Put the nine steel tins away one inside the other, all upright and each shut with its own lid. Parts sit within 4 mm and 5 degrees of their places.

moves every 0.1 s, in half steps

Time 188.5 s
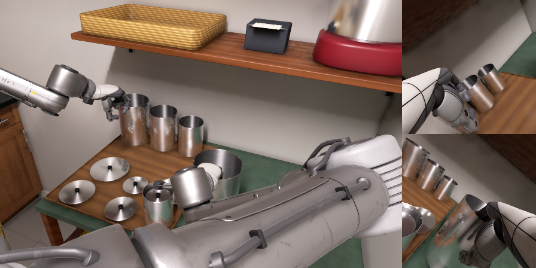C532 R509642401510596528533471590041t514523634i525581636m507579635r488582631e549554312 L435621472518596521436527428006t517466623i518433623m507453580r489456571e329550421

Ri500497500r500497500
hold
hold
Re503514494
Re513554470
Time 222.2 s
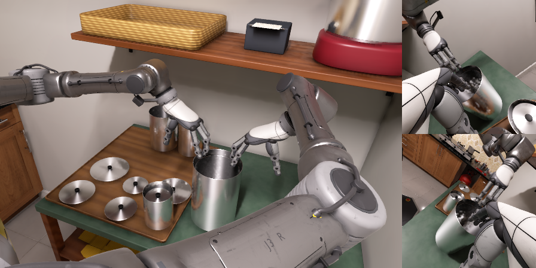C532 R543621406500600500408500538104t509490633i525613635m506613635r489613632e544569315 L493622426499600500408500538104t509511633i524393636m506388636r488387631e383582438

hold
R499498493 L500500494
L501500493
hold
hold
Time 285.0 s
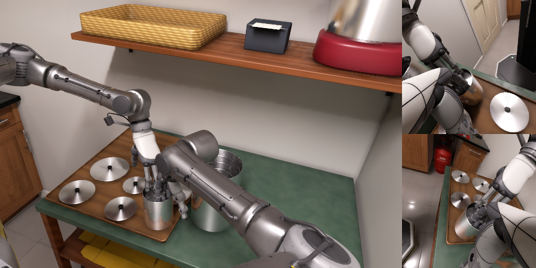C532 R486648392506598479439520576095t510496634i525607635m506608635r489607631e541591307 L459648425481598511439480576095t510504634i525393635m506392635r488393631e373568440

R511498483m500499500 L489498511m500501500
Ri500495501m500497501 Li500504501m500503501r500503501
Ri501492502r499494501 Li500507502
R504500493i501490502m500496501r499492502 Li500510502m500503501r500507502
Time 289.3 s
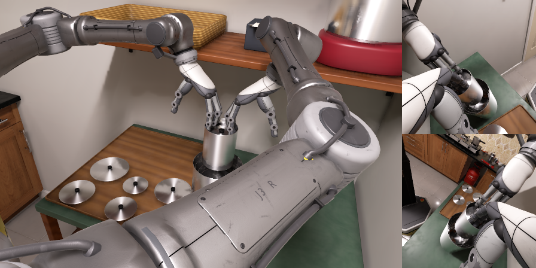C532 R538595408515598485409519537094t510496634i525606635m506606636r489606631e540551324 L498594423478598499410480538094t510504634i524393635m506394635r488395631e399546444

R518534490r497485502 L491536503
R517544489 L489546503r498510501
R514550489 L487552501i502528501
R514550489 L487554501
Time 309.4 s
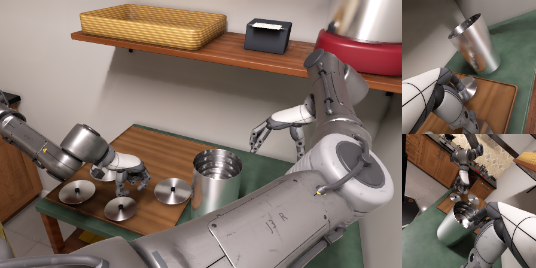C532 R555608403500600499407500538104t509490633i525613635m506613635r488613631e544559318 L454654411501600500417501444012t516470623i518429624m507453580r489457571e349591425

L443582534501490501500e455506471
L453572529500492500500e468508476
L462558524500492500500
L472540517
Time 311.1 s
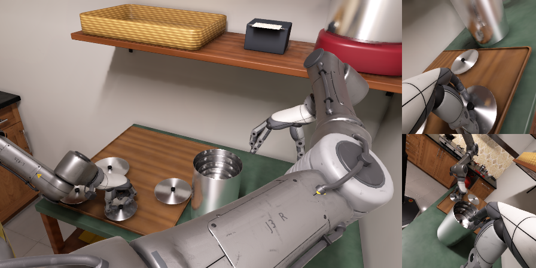C532 R555608403500600500407500538104t509490633i525613635m506613635r488613631e544559318 L442678419500600500422500437012t516470622i518430623m507453580r489457571e340596416

hold
Lt501496500i500503501
Lt501495500i500504501
Lt501495500i500504501
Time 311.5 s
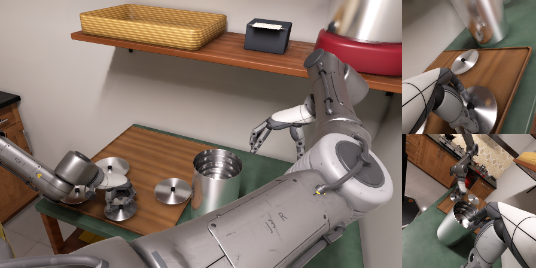C532 R555608403500600499407500538104t509490633i525613635m506613635r488613631e544559318 L442678419500600500422500437008t517467623i518433623m507453580r489457571e340596416

Lt500499500i500505501
Li500505500
Li501505500
Li501505501
Lt500496499i500502499
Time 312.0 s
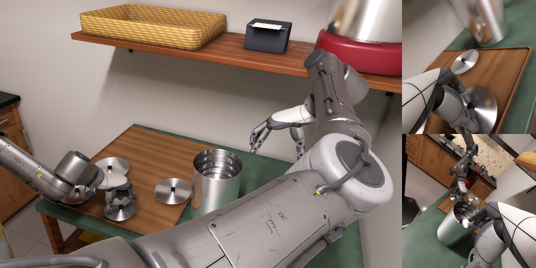C532 R555608403500600499407500538104t509490633i525613635m506613635r488613631e544559318 L442678419500600500422500437005t517467623i519438624m507453580r489457571e340596416

Lt501489497i501506497m500500497r500500497
Lt502484495i502511494
Lt501485495i502512494m500500496r500500497
Lt501485495i502513494m500500497r500500497
Lt501486495m500500497r500500497
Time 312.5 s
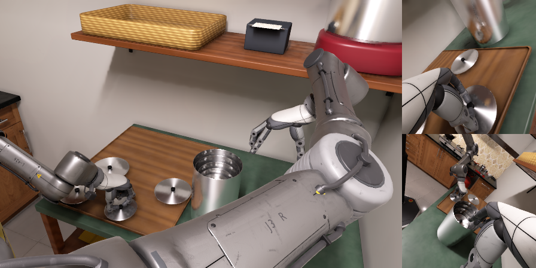C532 R555608403500600499407500538104t509490633i525613635m506613635r488613631e544559318 L442678419500600500422500437002t517464622i519438623m507453576r489456567e340596416

Lt501486495m500500497r500500497
Lt501486495m500500497r500499497
L500490497t501486495m500500497r500499497
L500472497t501486495m500500497r500499497
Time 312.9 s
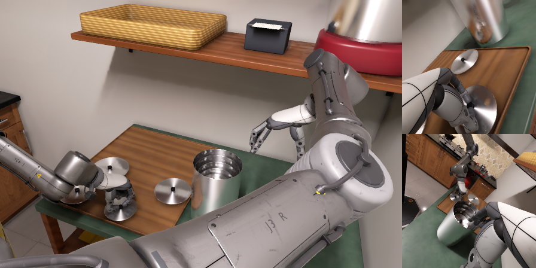C532 R555608403500600499407500538104t509490633i525613635m506613635r488613631e544559318 L442678419500600500422500437002t517464622i519438623m507453572r489456563e340596416

L506450497t501486496m500500497r500499498
L513430496501504501500t501486495m500499497r500499498e511458531
L521414496501508501500t501486495r500498499e517446540
L528400497500510500500t501486495m500499499e522442540
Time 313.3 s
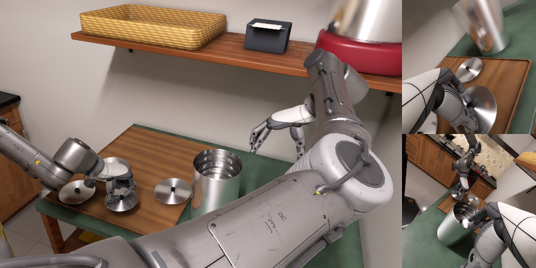C532 R555608403500600499407500538104t509490633i525613635m506613635r488613631e544559318 L444665419500600500420500440003t517464622i519438623m507452568r489454560e341588421

L531392497500510500500t501486495m500499499e524440538
L531392497500510500500t501486495e528438537
L533392496500510500500t501486495e529436536
L537392497499510501500t501486495e537432537
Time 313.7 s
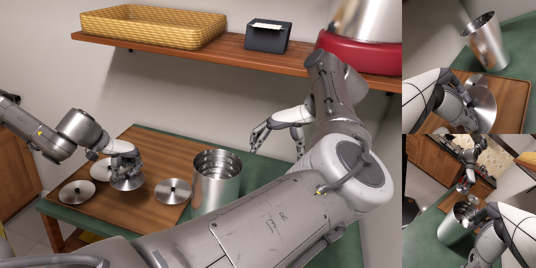C532 R555608403500600499407500538104t509490633i525613635m506613635r488613631e544559318 L451643419500600500416500445003t517464622i519438623m507451567r489453560e345575429

L548400497499510501500t501486495e555420544
L565414498500508500500t501486495e572438544
L583436496500508500500t501486495e583478539
L599460495500510500500t501486496e599516532
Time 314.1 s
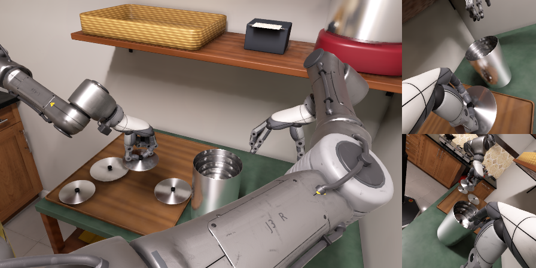C532 R555608403500600499407500538104t509490633i525613635m506613635r488613631e544559318 L464626419500600500413500451003t517464622i519438623m507451567r489453560e359564437

L606480496500510500500t501486496i503513493e604530526
L609492496500510500500t501486495e609532519
L609496496501510499500t501487495e607532512
L610496495501510499500t501487495e607528506
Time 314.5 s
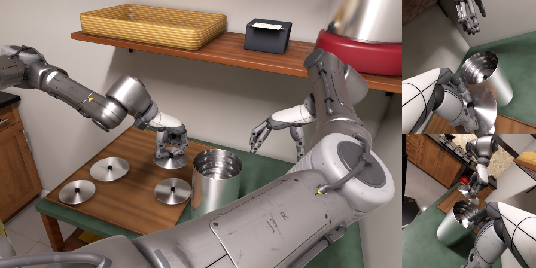C532 R555608403500600499407500538104t509490633i525613635m506613635r488613631e544559318 L487623419499600500410499457003t517464622i521438623m507451567r489453560e381570441

L609498496501510499500t501487496e605522501
L606498496500508497500t501487496e602516495
L596498495500508497500t501487496
L581498496501506499500t501487495
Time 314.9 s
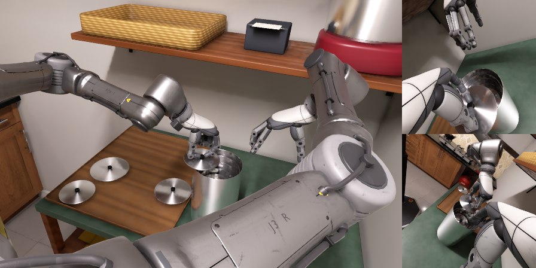C532 R555608403500600499407500538104t509490633i525613635m506613635r488613631e544559318 L509623418499600499407499464003t517464622i521438623m507451567r489453560e401573440

L561498499501504499500
L540498497500504497500
L521498499
L507498499
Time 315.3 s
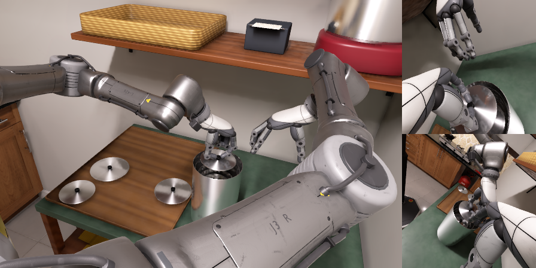C532 R555608403500600499407500538104t509490633i525613635m506613635r488613631e545560318 L519623418499600499406499466003t517464622i521438623m507451567r489453560e410574439

L501498499501500499500
hold
hold
L497498497
L497500497501500499500
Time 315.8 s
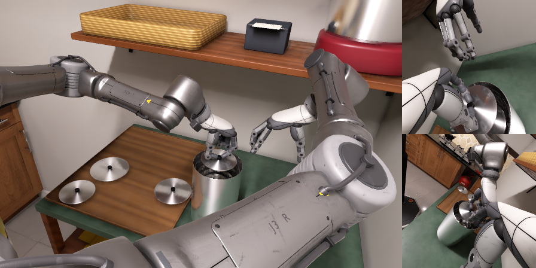C532 R555608403500600499407500538104t509490633i525613635m506613635r488613631e545559318 L519623418500600500406500467003t517464622i521438623m507451567r489453560e410574439

L497512497503500494500
L494526497503500492500
L494542497504500493500
L497552497
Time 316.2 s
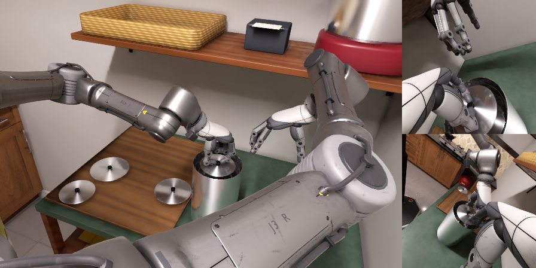C532 R555608403500600499407500538104t509490633i525613635m506613635r488613631e545559318 L518630418504600502406505467003t517464622i521438623m507451567r489453560e407579438

L500554497
L500548497e501526490
L499538496e501518493
L499524496
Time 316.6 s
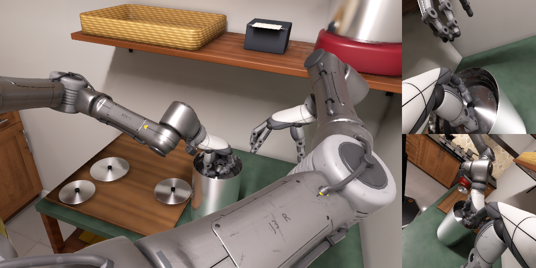C532 R555608403500600499407500538104t509490633i525613635m506613635r488613631e544559318 L519640418504600502406505467003t517464622i521438623m507451567r489453560e407585436

L499516496
L499512499
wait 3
Lt502493498i500507496
Lt500500501i500501500
Lt500501500i500499500
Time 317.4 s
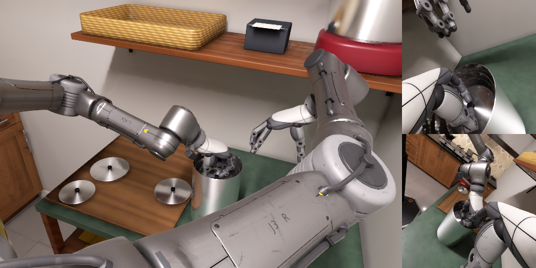C532 R555608403500600499407500538104t509490633i525613635m506613635r488613631e544559318 L519642418504600502406505467004t517465622i520437624m507451567r489453560e407587435

hold
Lt500501499i500500499
L500500497i500499500
Lt500501500
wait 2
L499480496t499504500i500494500m500500501r500501501
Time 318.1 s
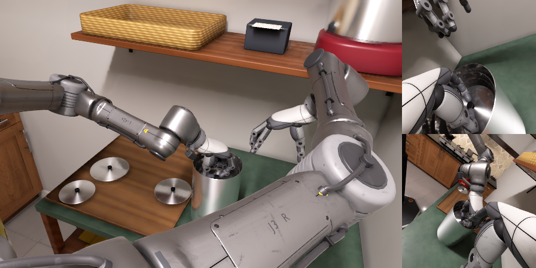C532 R555608403500600499407500538104t509490633i525613635m506613635r488613631e544559318 L519642418504600502406505467007t517467622i521435623m507451567r489453560e407587435

L499458496t499506500i499492500m500501506r500502505
L500436497t499504501i498494500m500502508r500503507
L499426499t500500501i498499500m500502508r500502507
L499422499m499500506r500501505
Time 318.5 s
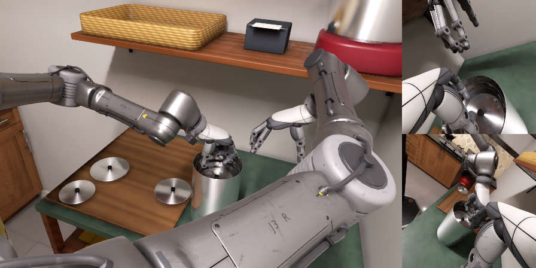C532 R555608403500600499407500538104t509490633i525613635m506613635r488613631e544559318 L518629419505600503406505467013t516471622i519429623m507454576r489456568e407581437

L492428497499498501500i499501500m499499504r500500503e506450514
L472450500499494501500r500500502
L446476505500492500500m500500502
L419498509499486501500
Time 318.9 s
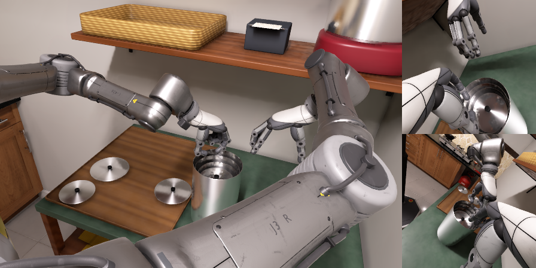C532 R555608403500600499407500538104t509490633i525613635m506613635r488613631e544560318 L511621419505600502407505462012t516470622i518429623m506453580r489456571e403574440

L400506512499482501500
L390512513499480501500
L388514515499480501500
L390516513500478503500
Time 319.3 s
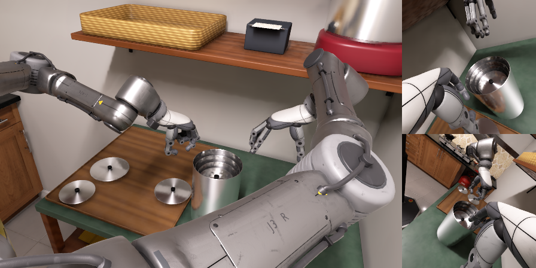C532 R555608403500600499407500538104t509490633i525613635m506613635r488613631e544559318 L488623423504600502414505449012t516470622i518429623m507453580r489456571e383573441

L390518513500478503500e405482489
L391526512499480501500e405478484
L391532512497480503500
L392538513499478504500
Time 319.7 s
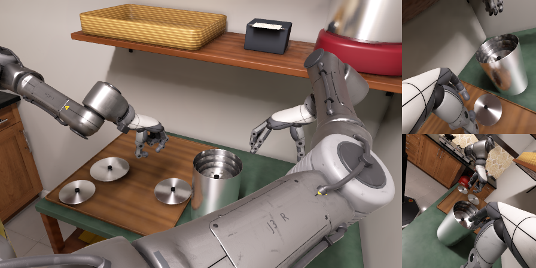C532 R555608403500600499407500538104t509490633i525613635m506613635r488613631e544559318 L466629426503600501423503437012t516470622i518429623m507453580r489456571e362569437

L395542513500478503500
L400548512499480501500
L401552511499480501500
L404556511500480503500
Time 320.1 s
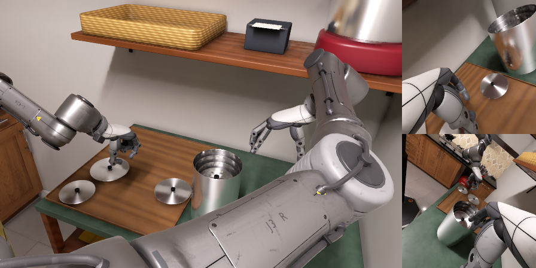C532 R555608403500600499407500538104t509490633i525613635m506613635r488613631e544559318 L445639430502600501433502426012t516470622i518429623m507453580r489456571e344565430

L407558511500480503500
L407564511499478501500e454486473
L408566512500478500500e461490474
L411568509500478500500
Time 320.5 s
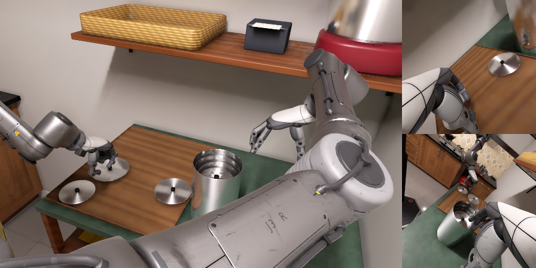C532 R555608403500600499407500538104t509490633i525613635m506613635r488613631e544559318 L425653433502600501445502416012t516470622i518429623m507453580r489456571e334562424

L412566511499480501500
L414566509500480503500
L416564509500480503500
L428556507500482500500
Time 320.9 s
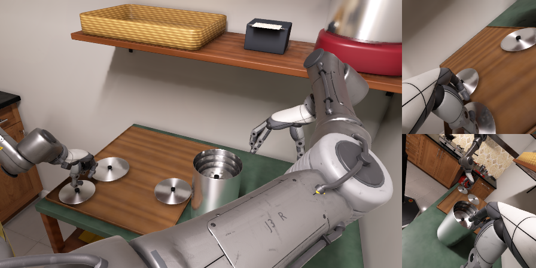C532 R555608403500600499407500538104t509490633i525613635m506613635r488613631e544559318 L408667436500600500458500409012t516470622i518429623m507453580r489456571e327563419

L441544505500486500500
L456530504501490501500
L472518503501494501500
L487508499
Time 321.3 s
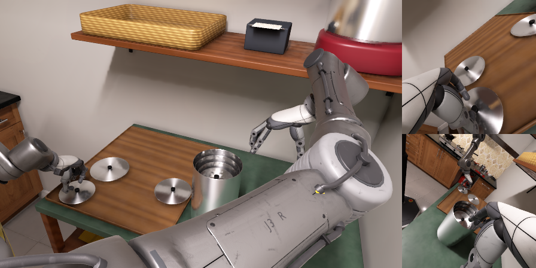C532 R555608403500600499407500538104t509490633i525613635m506613635r488613631e544559318 L399673437500600501464501407012t516470622i518429623m507453580r489456571e324564416

hold
hold
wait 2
L501510499
L501524499e508524503
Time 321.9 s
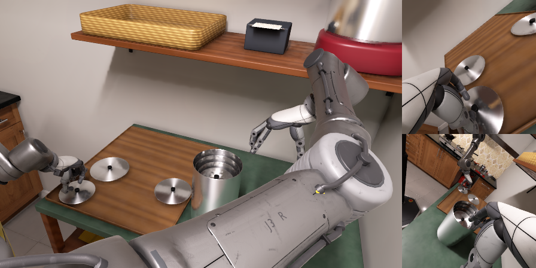C532 R555608403500600499407500538104t509490633i525613635m506613635r488613631e544559318 L399674437500600501464501407012t516470622i518429623m507453580r489456571e324566416

L501526499e507526501
L499518499
L500508497
hold
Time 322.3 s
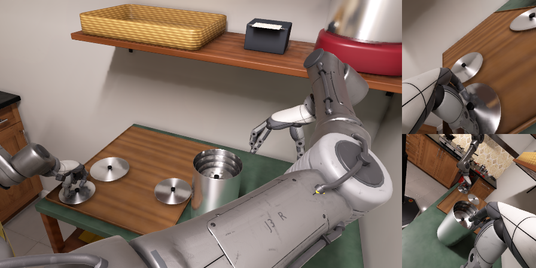C532 R555608403500600499407500538104t509490633i525613635m506613635r488613631e544559318 L400678437500600501463501407012t516470622i518429623m507453580r489456571e324569416

hold
Li500500501
Lt500498500i500501501
Lt501495500i501504501
hold
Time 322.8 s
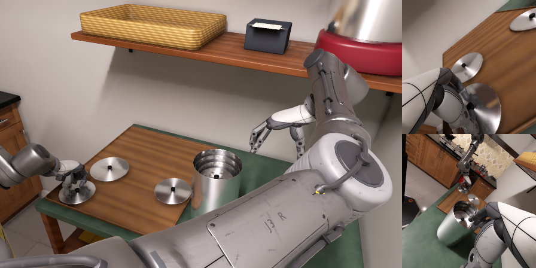C532 R555608403500600499407500538104t509490633i525613635m506613635r488613631e544559318 L400678437500600501463501407010t517468622i518430623m507453580r489456571e324569416

Lt500498500i500505500
Lt500501500i500505500
Lt500501500
Li500504501
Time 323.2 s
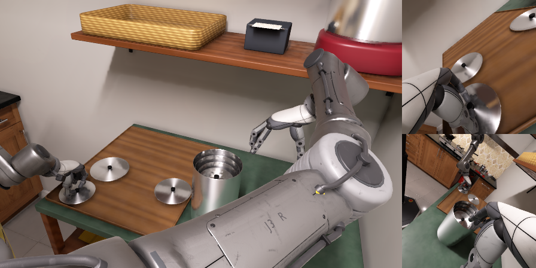C532 R555608403500600499407500538104t509490633i525613635m506613635r488613631e544559318 L400678437500600501463501407007t517467622i519436623m507453580r489456571e324569416

Li500504501
Li500504501
Li500502500
Lt501494498i501504498m500500499r500500499
Lt501488496i502509495m500500497r500500497
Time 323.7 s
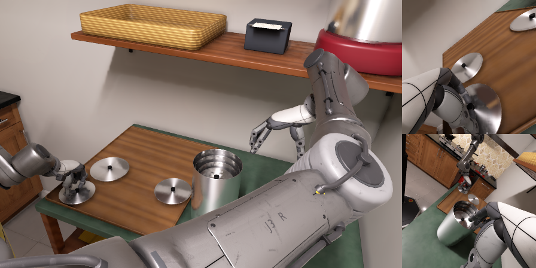C532 R555608403500600499407500538104t509490633i525613635m506613635r488613631e544559318 L400678437500600501463501407005t517468622i519439623m507453580r489456571e324569416

Lt501484495i502512493m500500496
Lt501486496i502512494r500500497
Lt501486496m500500497r500500497
Lt501487496m500500497r500500497
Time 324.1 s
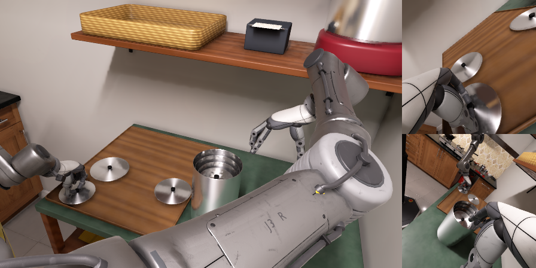C532 R555608403500600499407500538104t509490633i525613635m506613635r488613631e544559318 L400678437500600501463501407003t517466621i519440622m507453576r489456567e324569416

Lt501487496m500500497r500499497
L499498496t501487496m500500497r500499497
L499482496t501487496m500500497r500499497
L504468490t501489497i502510496m500500497r500499497
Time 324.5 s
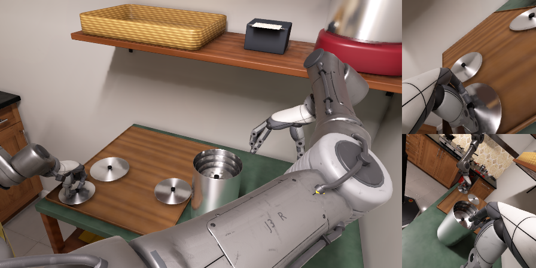C532 R555608403500600499407500538104t509490633i525613635m506613635r488613631e544559318 L400677437500600501463501407003t517466622i519439623m507453572r489455563e324568416

L521468473t500494499i501506498m500500497
L540478455t500495499i501505498m500499498r500499498
L563476444t500494498i501507497m500499498r500499499
L581464443500504500500t500492497i501508496m500499499e534550514
